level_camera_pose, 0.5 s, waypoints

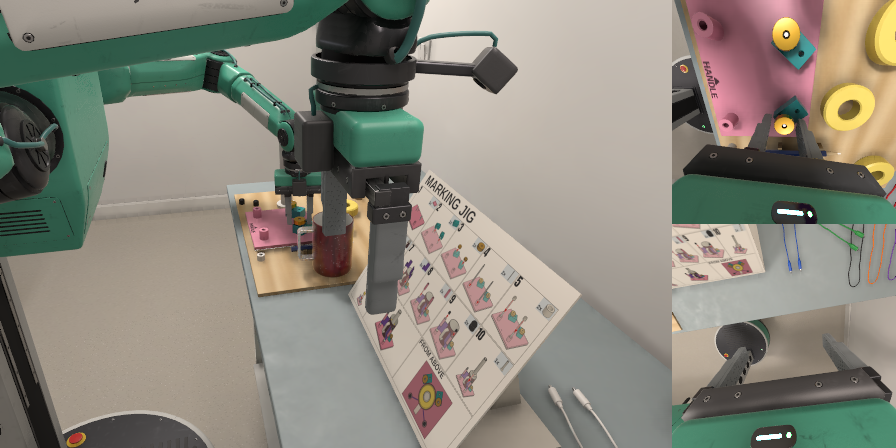R 19 195 341, 0 100 0, 27 0 -96, 110. L -78 517 1070, 0 100 -1, 99 0 11, 37. Base. Camera 579, 1 44 90, 100 -2 0
R505549335500600500527500404110 L480629517500600499599500511037 B500500500

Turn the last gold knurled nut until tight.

L481629517500600499598500519020
